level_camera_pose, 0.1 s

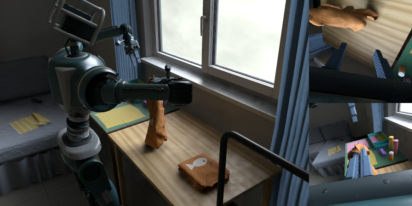R -23 507 1369, -41 11 91, 91 -2 41, 3. L -130 472 1573, 27 86 -43, -43 51 75, 56. Base. Camera 1674, -2 42 91, 100 5 0
R494627592459511591591498541003 L467618643527586457457551575056 B500500500

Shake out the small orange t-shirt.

R495626592453516587588499548000 L467621644532583454474554580056
